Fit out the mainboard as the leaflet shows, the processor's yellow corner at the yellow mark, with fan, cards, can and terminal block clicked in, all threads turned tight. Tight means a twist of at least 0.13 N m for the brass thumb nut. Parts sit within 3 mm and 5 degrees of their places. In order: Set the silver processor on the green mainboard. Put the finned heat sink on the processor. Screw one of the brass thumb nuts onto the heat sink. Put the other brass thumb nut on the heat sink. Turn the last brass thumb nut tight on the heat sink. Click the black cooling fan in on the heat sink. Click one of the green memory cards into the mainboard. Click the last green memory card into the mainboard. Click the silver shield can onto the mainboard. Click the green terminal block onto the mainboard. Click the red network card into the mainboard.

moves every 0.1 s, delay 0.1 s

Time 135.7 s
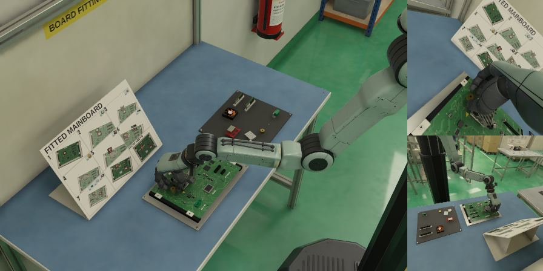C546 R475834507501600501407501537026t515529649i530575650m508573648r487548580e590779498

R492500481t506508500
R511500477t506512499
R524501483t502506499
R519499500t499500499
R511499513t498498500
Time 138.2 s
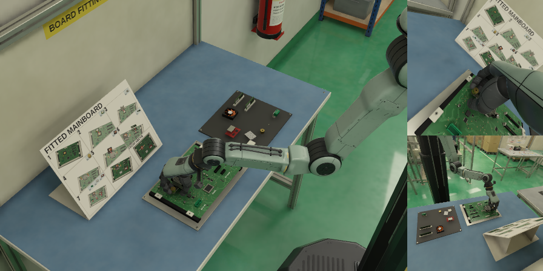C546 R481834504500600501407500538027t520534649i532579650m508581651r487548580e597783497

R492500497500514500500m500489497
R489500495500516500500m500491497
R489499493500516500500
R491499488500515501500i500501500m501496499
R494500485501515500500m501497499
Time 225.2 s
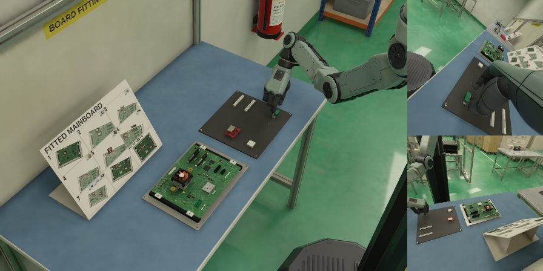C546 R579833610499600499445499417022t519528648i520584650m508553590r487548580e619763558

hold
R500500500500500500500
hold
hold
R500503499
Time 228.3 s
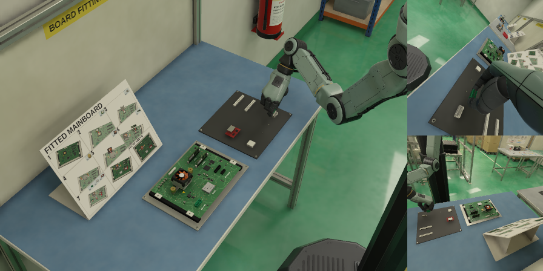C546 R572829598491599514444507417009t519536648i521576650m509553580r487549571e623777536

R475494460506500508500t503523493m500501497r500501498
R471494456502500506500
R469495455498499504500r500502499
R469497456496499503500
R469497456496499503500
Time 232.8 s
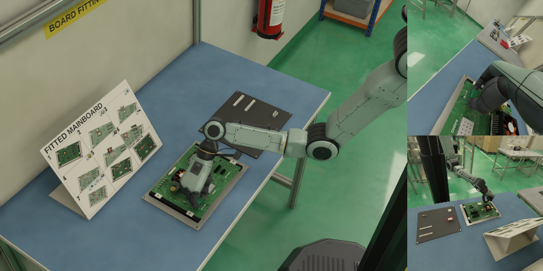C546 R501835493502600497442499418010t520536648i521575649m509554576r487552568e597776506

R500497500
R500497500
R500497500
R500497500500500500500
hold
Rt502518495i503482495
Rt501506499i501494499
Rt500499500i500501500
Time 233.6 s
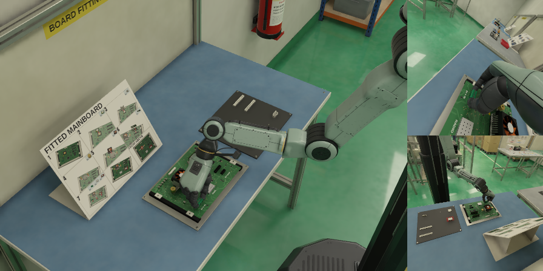C546 R501835493503600497442500418011t520535648i521576650m509554576r487552568e597776506

hold
Ri500501499
Rt500500499
Rt500498500i499503500
Rt500493500i499507500m500499504r500499503
Rt500492500i499509500m500499508r500497507
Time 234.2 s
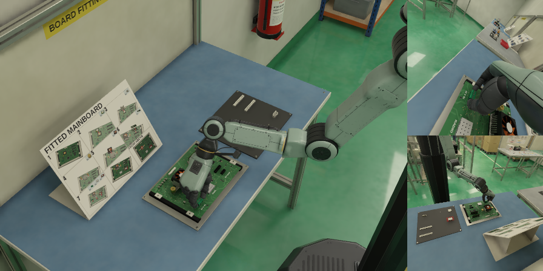C546 R501834493503600497442500418015t519532648i520579650m509554576r487552568e597776506

Rt500494500i499506500m500498509r500497508
Rm499500507r500498507
Rm499500506r500500505
R500498500m500500503r500500503
R501489502500502500500m500501503
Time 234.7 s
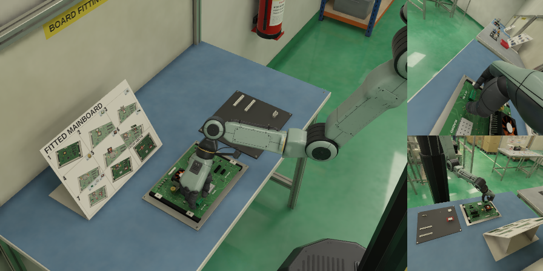C546 R501834493503600497442500418025t519525648i519587650m508552588r487548578e597776506

R502480505500504500500r500500501
R505482511501510502500
R507488518501515505500
R509494521500516507500
R509496520500516509500
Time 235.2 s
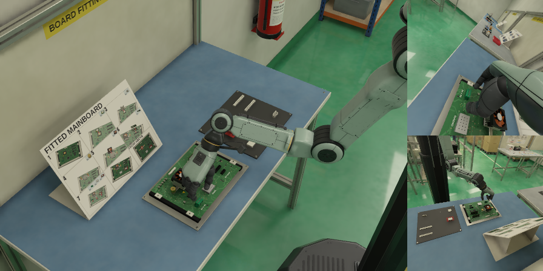C546 R503827500498600498429497430026t519525648i519587650m508553589r487549580e607780506

R509498518500516509500
R509499517500516509500
R508499517500516510500
R508499518500516510500
R508500517499516508500
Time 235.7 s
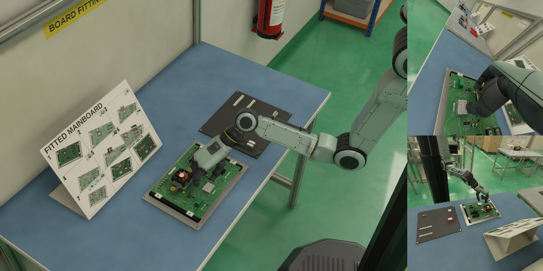C546 R507825511478598501412481457026t519525648i519587650m508553589r487549580e625784502

R507500517499516507500
R507500517499517507500
R507500517498517506500
R507500517497517504500
R506499518496518502500
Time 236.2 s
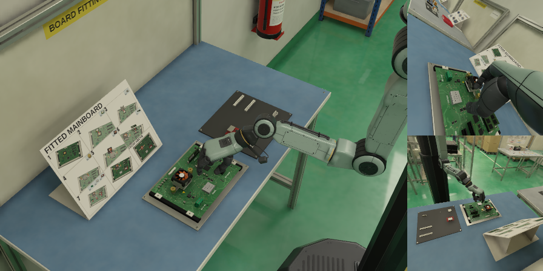C546 R510825519469595505406470484026t519525648i519587650m508553589r487549580e637785498

R506500517496518501500
R506500517496518501500
R506500517496518501500
R506500517496518501500
R506500516496518500500
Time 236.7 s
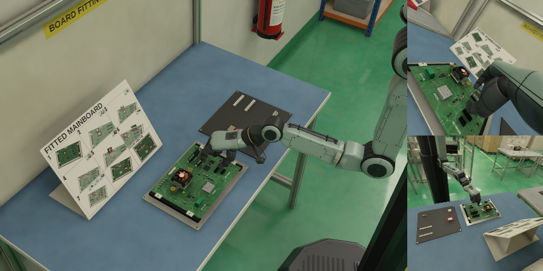C546 R513824529469595507407468519026t519525648i519587650m508553589r487549580e642785497

R506500516496518500500
R506501517497518501500
R506501517497518501500
R505501516496518501500
R505500516496518501500
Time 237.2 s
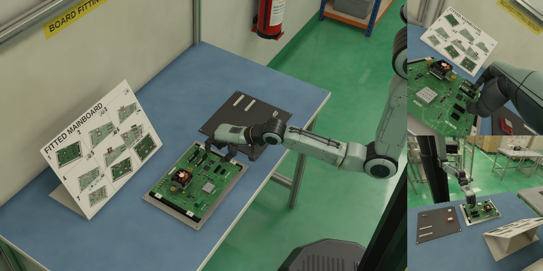C546 R517824539470595510420469552026t519525648i519587650m508553589r487549580e643785497

R506501517496517501500
R506501517496517501500
R506501517497518501500
R505501516497518501500
R505501517496518502500
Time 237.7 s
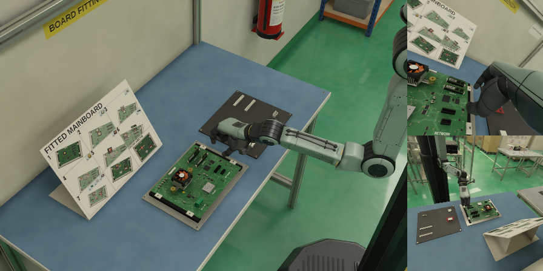C546 R520825548470595512443472577026t519525648i519587650m508553589r487549580e640785497

R505501517496518502500
R506501517496518501500
R506501517497518501500
R506501517497518501500
R506502517496518501500
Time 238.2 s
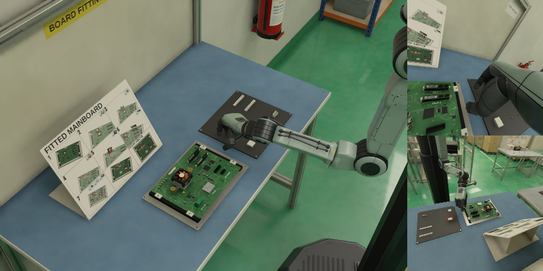C546 R523826558472595515477478595026t519525648i519587650m508553589r487549580e634785499

R505501518495517500500
R505502518495517498500
R505502518494517496500
R505502518493516495500
R504502518493516494500
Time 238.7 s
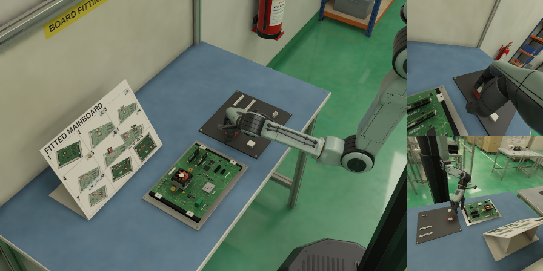C546 R526826567478597513505488599026t519525648i519587650m508553589r487549580e622784504

R504502519494516493500
R504502519494516493500
R505503519493516493500
R505505519494516493500
R506506520495516494500
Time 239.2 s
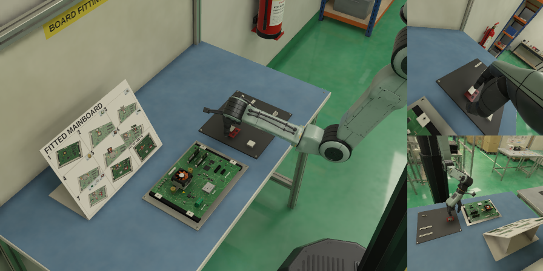C546 R530828577493600505534498594026t519525648i519587650m508553589r487549580e605778512

R505507518496514495500
R504508515497512496500
R503509510498509498500
R502508505499506499500
R501505501
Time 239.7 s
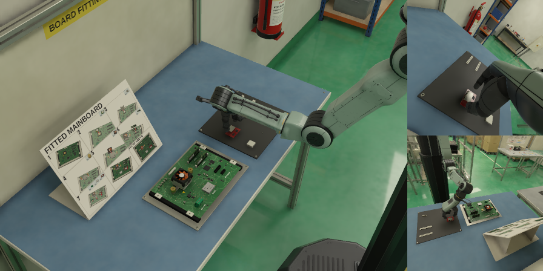C546 R532833585500600499555501584026t519525648i519587650m508553589r487549580e596773519

hold
hold
hold
R500504500
R500508499501499500500
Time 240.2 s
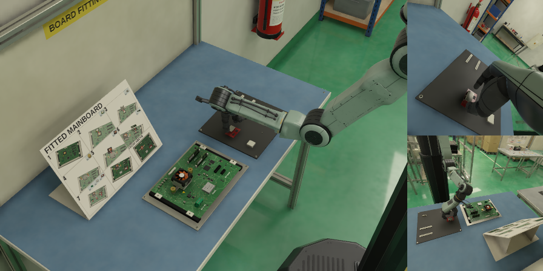C546 R532835585500600500556500583026t519525648i519587650m508553589r487549580e595773519

R500510499
R500509500
R500507500
R500505500
R500503500
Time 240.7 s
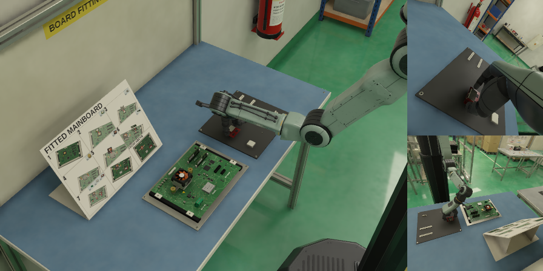C546 R532839585500600500555499583026t519525648i519587650m508553589r487549580e596773519

hold
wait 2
Rt500503500i500497500
Rt500504500i500496500
Rt500504500
Rt500503500i500496500
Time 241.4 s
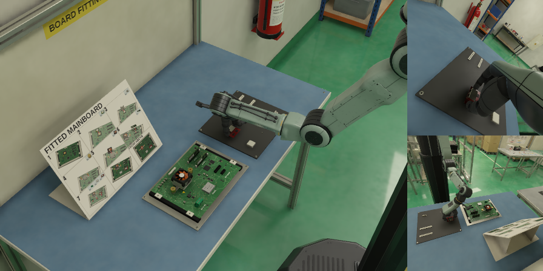C546 R532839585500600500555500583021t519528648i520584650m508553589r487549580e596773519

Rt500503500i500496500
Rt500503500i501496500
Rt500501500i500498500
Rt501506499i501493499m500500498r500500498
R500496499500498500500t501508498i501492498m500499496r500500496
R500488498500493501500i501491498
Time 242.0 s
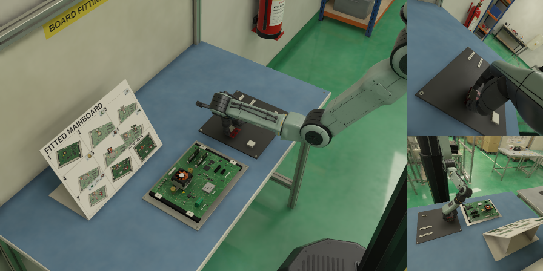C546 R532839585500600500555499584018t520530649i520582650m508553588r487549579e596774519

R499483496501488501500t500509498i501491498m500500496r500500496
R499485493502484502500t500510498i501490498m500500496r500500497
R499488491502483503500t500511498i501489498m500500496r500500497
R499491489503482503500t501513497i502488497m500500496r500501497
R498493489504482503500t501514497i502486496
